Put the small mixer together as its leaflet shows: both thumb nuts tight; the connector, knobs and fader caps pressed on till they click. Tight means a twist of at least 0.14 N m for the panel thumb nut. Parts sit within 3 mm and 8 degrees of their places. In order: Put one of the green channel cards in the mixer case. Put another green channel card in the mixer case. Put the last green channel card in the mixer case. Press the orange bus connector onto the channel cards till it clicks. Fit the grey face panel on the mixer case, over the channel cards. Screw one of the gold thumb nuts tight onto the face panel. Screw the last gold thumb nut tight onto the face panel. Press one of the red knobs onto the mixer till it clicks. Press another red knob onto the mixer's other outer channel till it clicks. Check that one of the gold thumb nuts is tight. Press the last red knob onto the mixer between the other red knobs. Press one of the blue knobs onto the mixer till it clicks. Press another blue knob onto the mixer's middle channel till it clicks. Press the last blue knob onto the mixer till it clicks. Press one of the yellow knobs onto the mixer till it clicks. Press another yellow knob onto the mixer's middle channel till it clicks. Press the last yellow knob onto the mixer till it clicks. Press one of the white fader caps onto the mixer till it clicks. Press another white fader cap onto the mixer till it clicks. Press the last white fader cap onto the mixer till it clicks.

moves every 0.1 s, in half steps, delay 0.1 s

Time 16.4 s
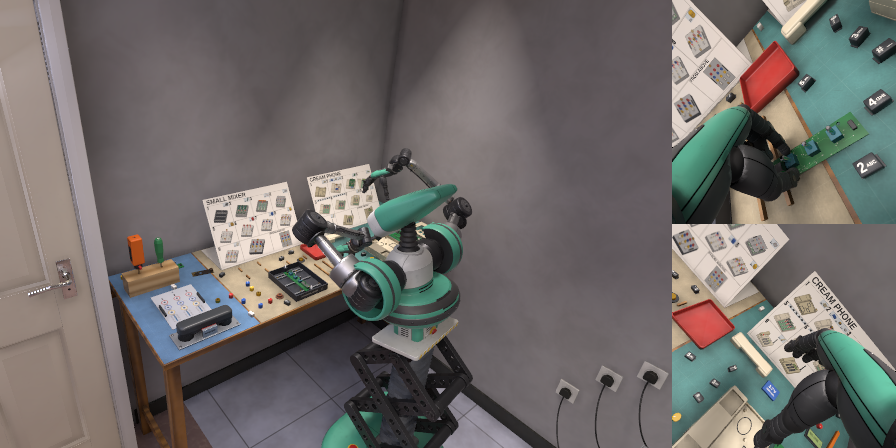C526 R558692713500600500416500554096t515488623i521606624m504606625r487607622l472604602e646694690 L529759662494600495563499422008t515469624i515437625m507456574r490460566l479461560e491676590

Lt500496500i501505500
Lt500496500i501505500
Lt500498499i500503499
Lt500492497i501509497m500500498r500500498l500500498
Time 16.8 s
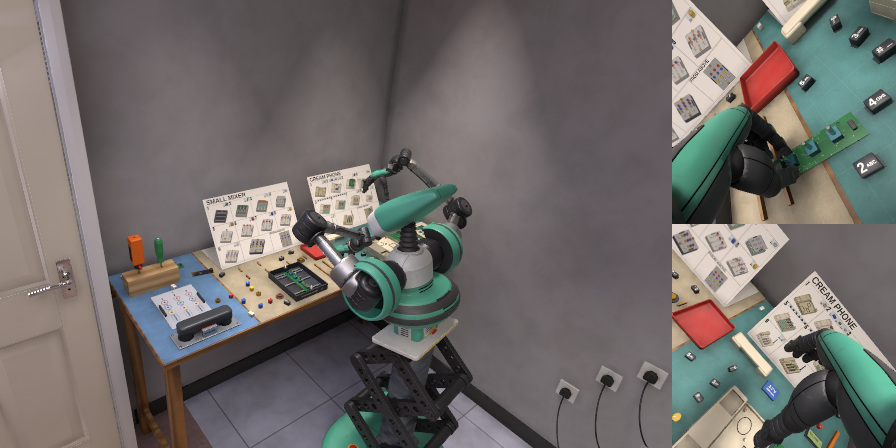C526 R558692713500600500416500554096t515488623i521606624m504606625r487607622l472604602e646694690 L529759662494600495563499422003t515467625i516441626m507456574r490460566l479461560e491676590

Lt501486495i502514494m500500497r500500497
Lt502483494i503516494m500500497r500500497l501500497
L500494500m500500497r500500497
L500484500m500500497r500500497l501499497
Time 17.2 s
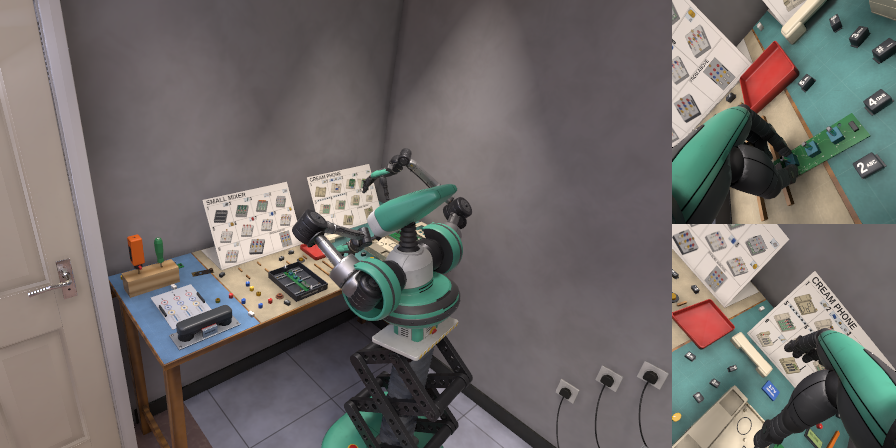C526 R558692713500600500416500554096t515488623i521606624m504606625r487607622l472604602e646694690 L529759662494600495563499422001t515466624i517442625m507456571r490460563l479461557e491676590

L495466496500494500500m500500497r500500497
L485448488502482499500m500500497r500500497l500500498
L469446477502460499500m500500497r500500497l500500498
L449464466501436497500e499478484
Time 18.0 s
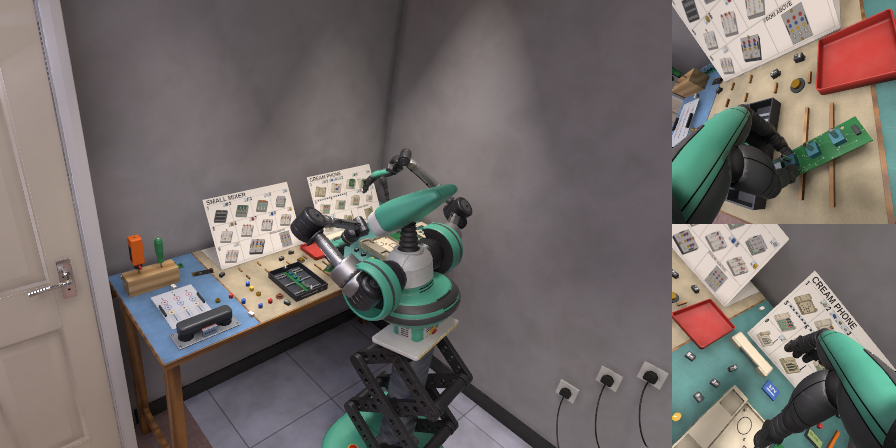C526 R558692713500600500416500554096t515488623i521606624m504606625r487607622l472604602e646694690 L515748652500600496597499475001t515465624i517442625m507456564r491459557l479460552e490670584

L428500451503406501500e486508490
L430502450503408501500e482512488
L436506453501416502500r500498499e483514489
L445512459499430503500
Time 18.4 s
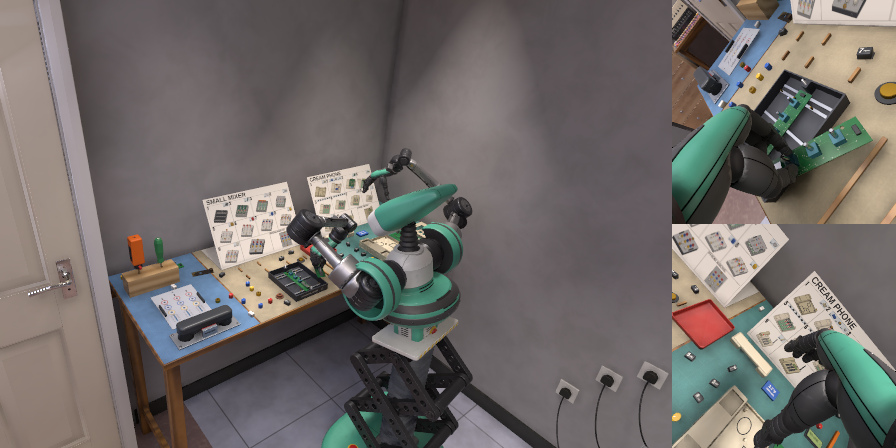C526 R558692713500600500416500554096t515488623i521606624m504606625r487607622l472604602e646694690 L501748643501600499593499538002t515465624i517442625m507455562r490459556l478459551e487672582

L461518473499450503500
L479522485501472502500
L494520494
L499510498500498500500
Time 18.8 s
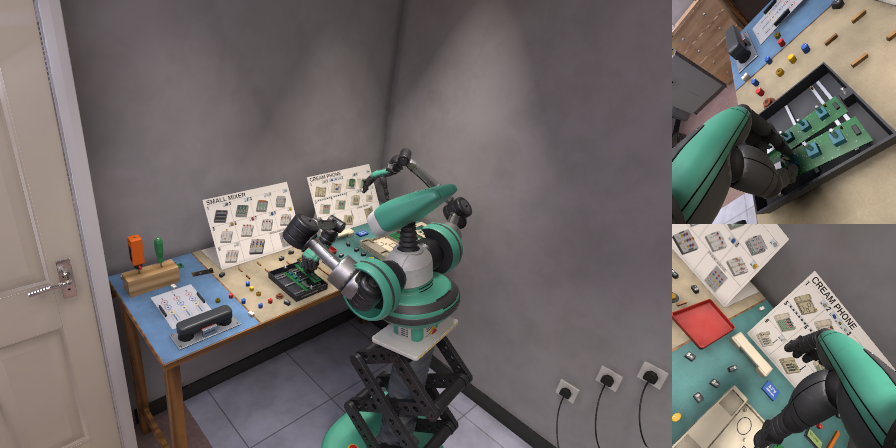C526 R558692713500600500416500554096t515488623i521606624m504606625r487607622l472604602e646694690 L494752638500600500577500564002t515465624i517442625m507455562r490457556l478459551e484675580

hold
hold
hold
L502500499497492507500
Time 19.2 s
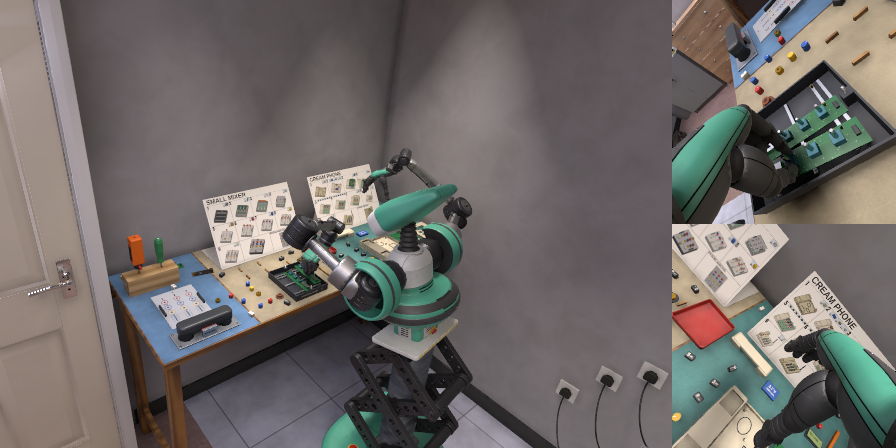C526 R558692713500600500416500554096t515488623i521606624m504606625r487607622l472604602e646694690 L494752638500600500577500564002t515465624i517442625m507455562r490457556l478459551e484676581

L503500501497486509500t503485495
L503504501498488508500
L501506502
L500506500
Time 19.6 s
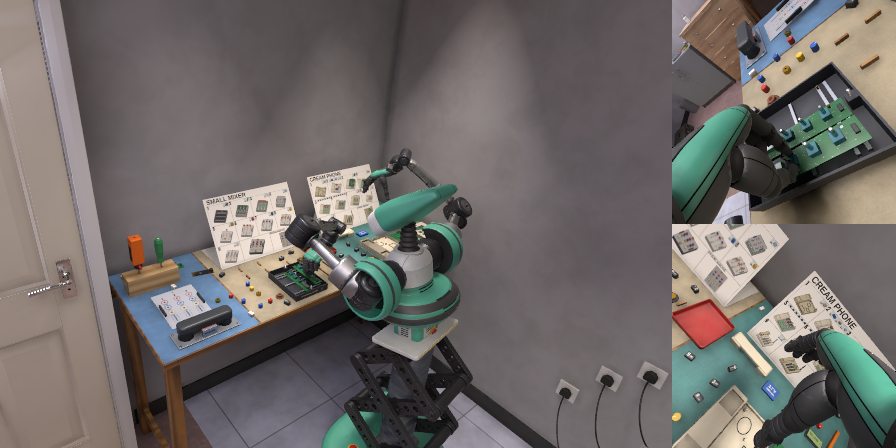C526 R558692713500600500416500554096t515488623i521606624m504606625r487607622l472604602e646694690 L494753638495600498572504569002t516465624i517442625m507455562r490457556l478459551e486676583

L500504500
L499504498
L501504497
L501504497
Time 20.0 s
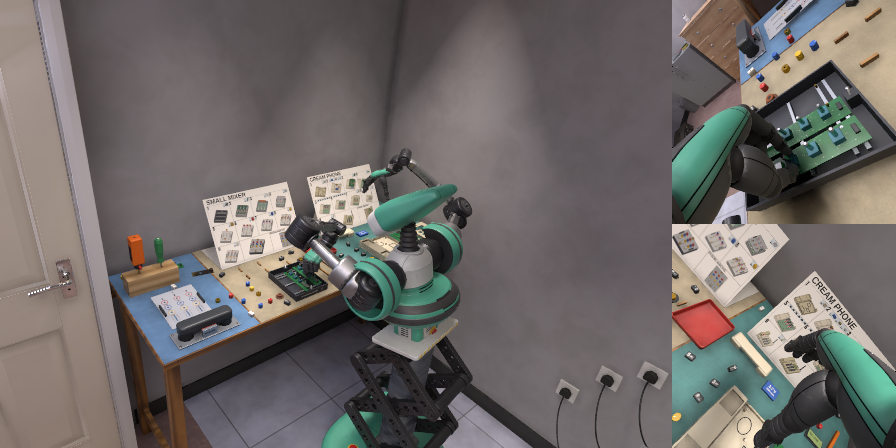C526 R558692713500600500416500554096t515488623i521606624m504606625r487607622l472604602e646694690 L494754638495600499572504569002t516465624i517442625m507455562r490457556l478459551e486677584

L501504497
L501504497
L501506497
L499508498
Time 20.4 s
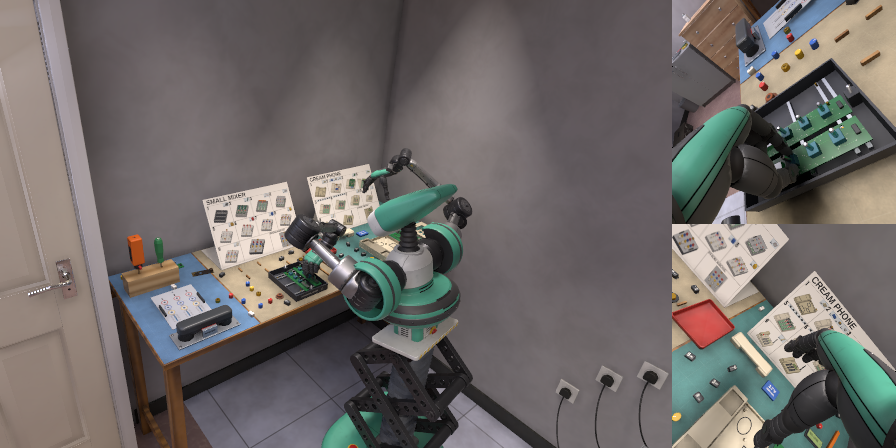C526 R558692713500600500416500554096t515488623i521606624m504606625r487607622l472604602e646694690 L494755637495600499572504569002t516465624i517442625m507455562r490457556l478459551e485677584

L500506500
L500506500
L500506500
L500504500
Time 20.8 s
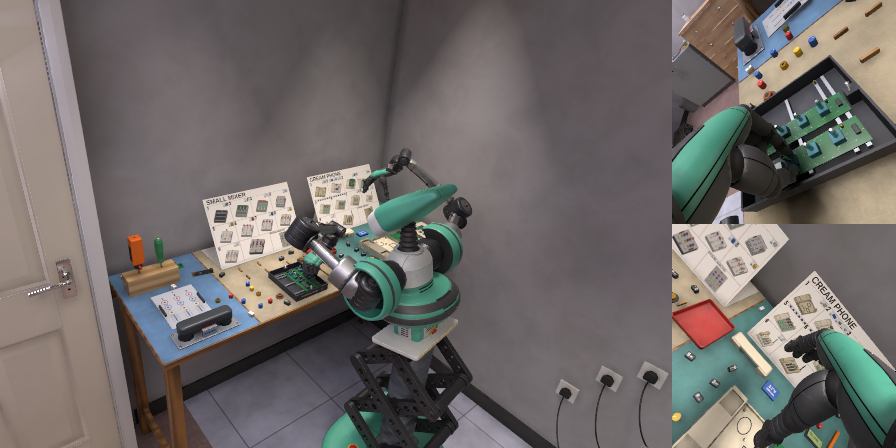C526 R558692713500600500416500554096t515488623i521606624m504606625r487607622l472604602e646694690 L494757638495600499572504569002t516465624i517442625m507455562r490457556l478459551e485678584

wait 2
Rm500499500
Ri498500500m500485500r500492501l500499501 Lt504485495
Ri496500500m500453485r500462496l502480507
Ri495500500m501446465r502438471l505448498
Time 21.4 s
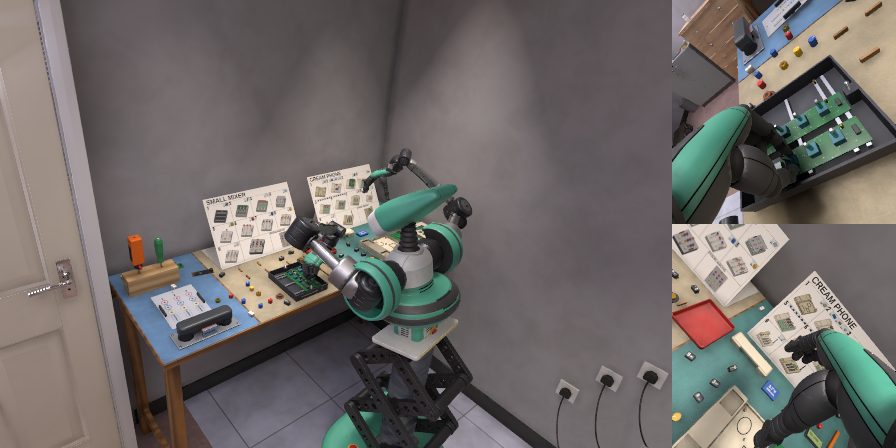C526 R558692713500600500416500554096t515488623i520606624m504595625r487600622l472603603e646694690 L494757638495600499572504569002t516465624i517442625m507455562r490457556l478459551e485678584

Rm502460454r502448450l507439471
Ri498500500m502484466r503476452l505461452
Rl502488465
Rl500500484
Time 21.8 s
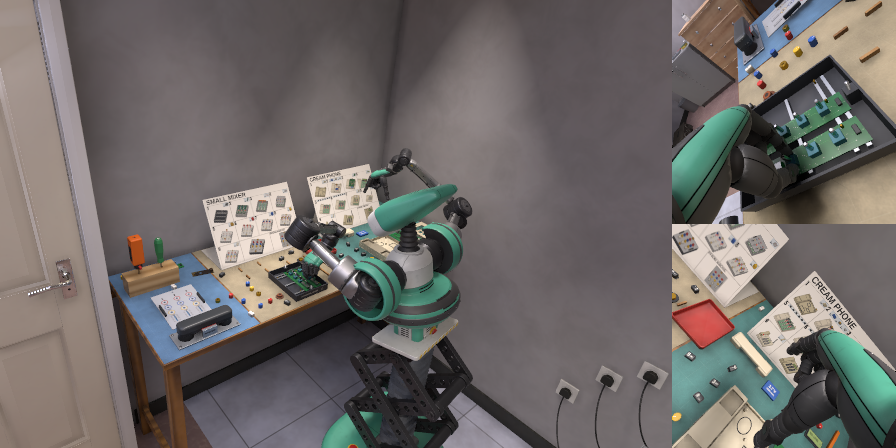C526 R558692713500600500416500554072t515488623i516605624m506544577r490540570l479538569e646694690 L494757638495600499572504569002t516465624i517442625m507455562r490457556l478459551e485678584

Rm500500498l500501495
Rm500500499 Lt502492498i500508497
Lt501500500i500501500
Lt500501500i500499500
Lt500502500i500499500
Lt500502500i500498500
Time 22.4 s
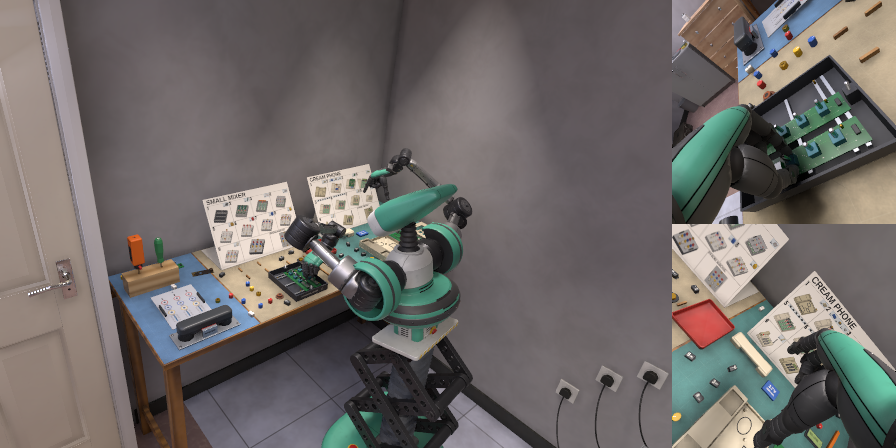C526 R558692713500600500416500554072t515488623i515606624m506544574r490540567l478539560e646694690 L494757638495600499572504569004t516467624i517440626m507455562r490457556l478459551e485678584

hold
hold
Lt500502500
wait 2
L500494500t500502501
L500482500
L495460496500504500500i500499499m500501502r500501502l500501502e503474486
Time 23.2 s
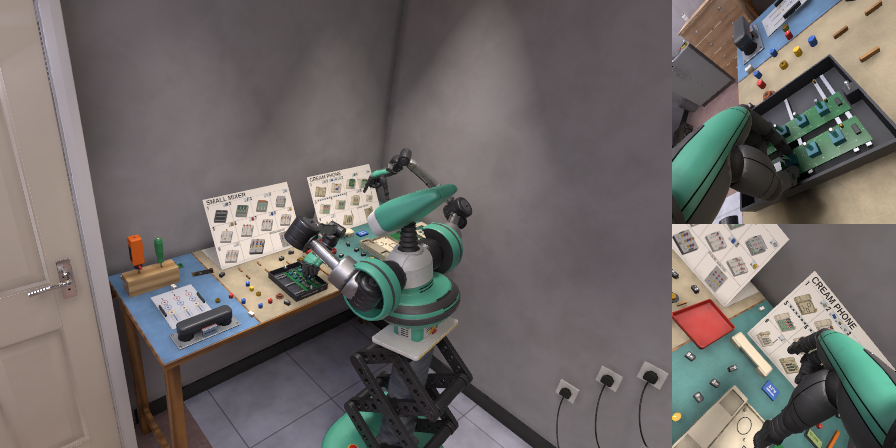C526 R558692713500600500416500554072t515488623i515606624m506544574r490540567l478539560e646694690 L494757638496600499572504569007t516469624i517439626m507455562r490457556l478459551e485678584

L488434489500512500500i499499500m500501506r500502504e501456468
L472414471500528500500i499498500m500500507r500501503l500502505e499430436
L450406449499550498500t499500500m500500503r500501506e485426393
L432406432499568498500m500502504e472442354
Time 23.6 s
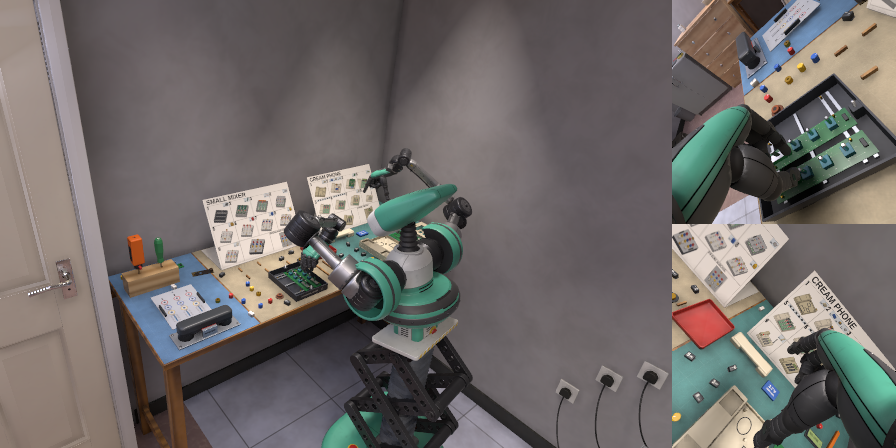C526 R558692713500600500416500553072t515488623i515606624m506544574r490540567l478539560e646694690 L490743634495600499581504559008t516470624i516437625m507455568r490459560l478461555e484666571

L425408425501576497500i499500500m500502504r500501505l501500502e466472326
L424410423501578497500m499500505r500500502e466510315
L423412421499578498500m499500502r500500502l501500502
L421412422497578499500m500499502
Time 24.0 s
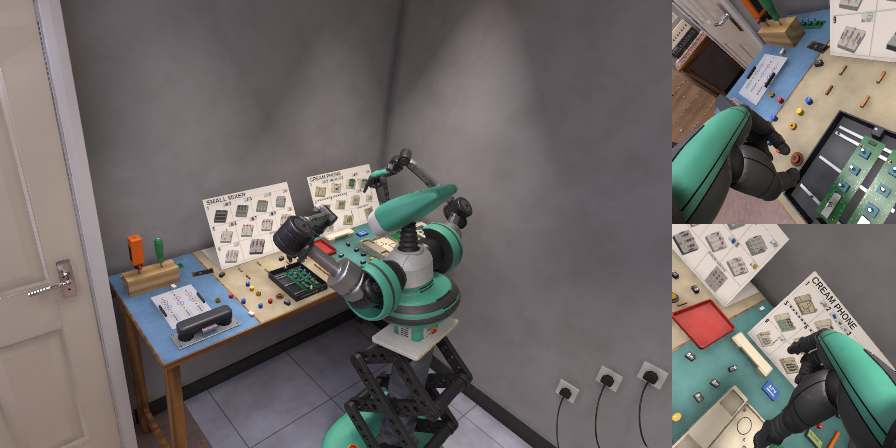C526 R558692713500600500416500553072t515488623i515606624m506544574r490540567l478539560e646694690 L477727621498600501599502517008t515470624i515436625m507457572r490460565l479461558e479663544

L421412422497580499500l500500502e499588344
L421412422498580501500l500500501e506600372
L420414421498578501500
L426420426497572499500
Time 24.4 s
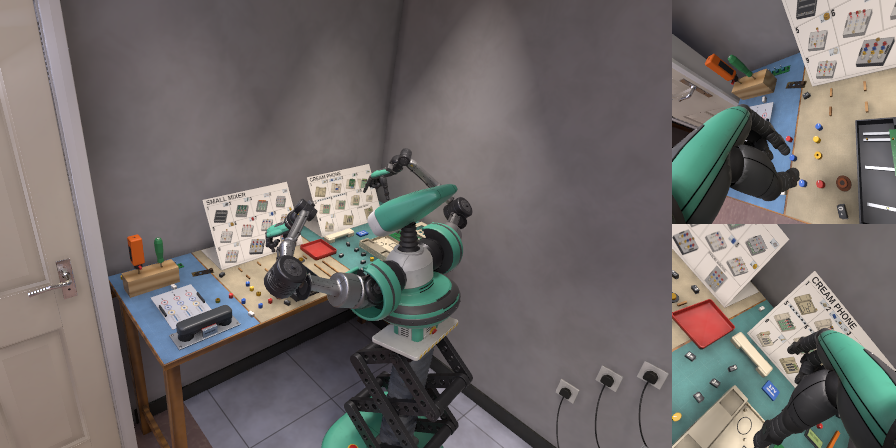C526 R558692713500600500416500554072t515488623i515606624m506544574r490540567l478539560e646694690 L462709606499600501593501462008t515470624i515437625m507456574r490460566l479461560e478680512

L438432438497564499500
L453448454498550501500
L469464470498534501500
L482480483498520501500
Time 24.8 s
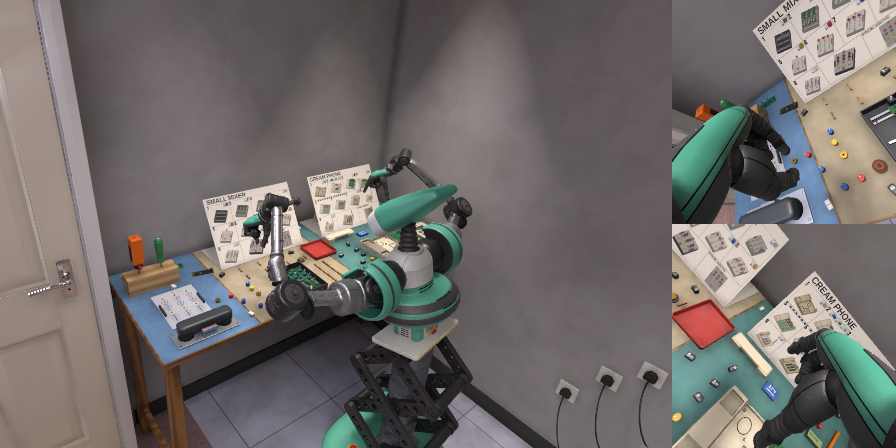C526 R558692713500600500416500554072t515488623i515606624m506544574r490540567l478539560e646694690 L449695593500600500568500426008t515470624i515437625m507456574r490460566l479461560e481688502

L493492493
hold
hold
hold
R499498498
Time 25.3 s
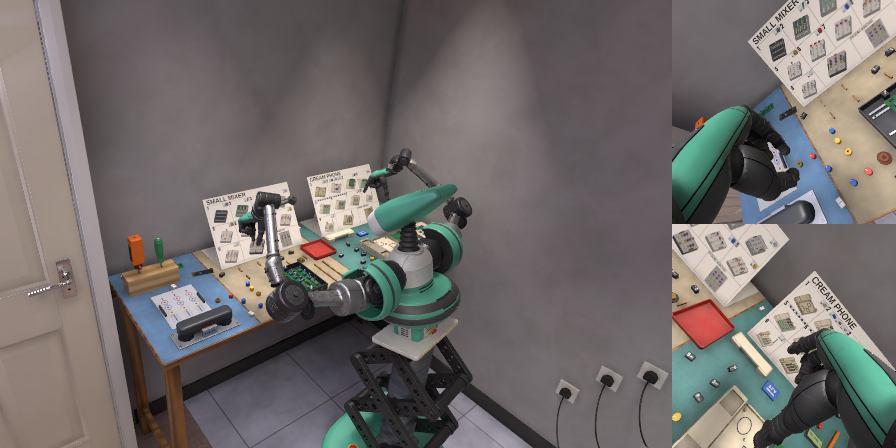C526 R558692713500600500416500554072t515488623i515606624m506544574r490540567l478539560e646694690 L446692591500600500561500421008t515470624i515437625m507456574r490460566l479461560e481688502

R494498499498498504500
R487498499495498508500
R479500497492496513500
R472498494488496518500
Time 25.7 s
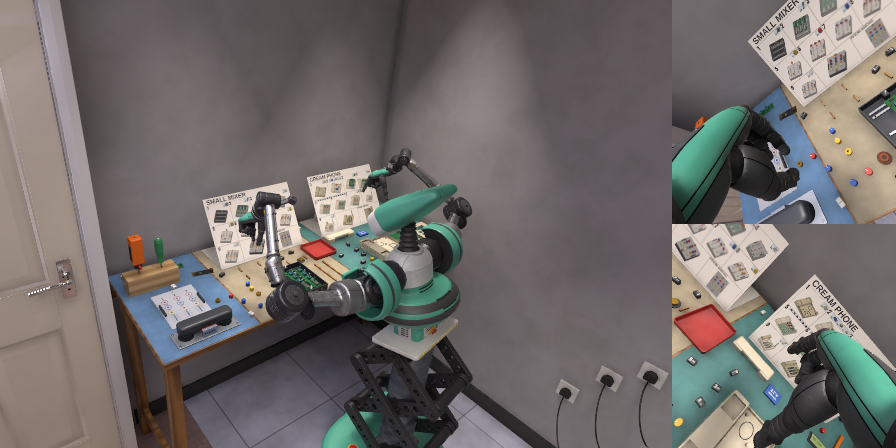C526 R556692712496600498415498553072t515488623i515606624m506544574r490540567l478539560e646694690 L446692591500600500561500421008t515470624i515437625m507456574r490460566l479461560e481688502

R468496495485496521500
R462492493481496526500e506498494
R456486495477496531500e508498495
R455478496475498538500e509502496
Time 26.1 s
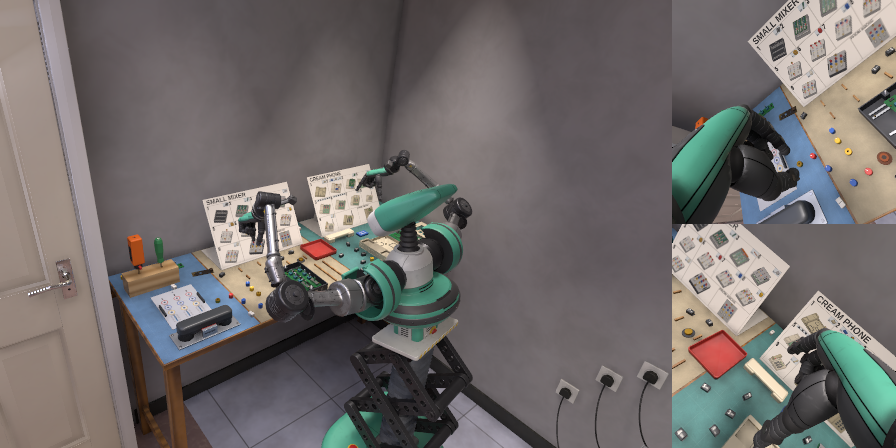C526 R548691711481597486414491551072t515488623i515606624m506544574r490540567l478539560e646695690 L446692591500600500561500421008t515470624i515437625m507456574r490460566l479461560e481688502

R452474500472500542500e507506496
R451464505468504547500e508502495
R454454513462506551500e508506497
R458444520458510556500e508508495
